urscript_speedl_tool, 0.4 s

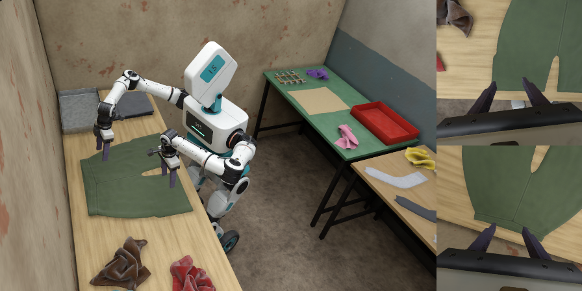R -447 1147 1188, -16 98 -6, 55 4 -83, 74. L -109 1158 1059, -1 100 0, -54 0 84, 73. Base. Camera 2134, 7 66 75, 99 -11 0

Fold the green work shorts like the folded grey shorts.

speedl(in_tool([-0.086, 0.220, 0.080, 0.03, -0.22, 0.19]), a=5) # right
rq_move(143) # right
speedl(in_tool([-0.065, -0.115, 0.084, 0.00, 0.00, 0.20]), a=5) # left
rq_move(143) # left
set_base([0.000, 0.000, 0.000])
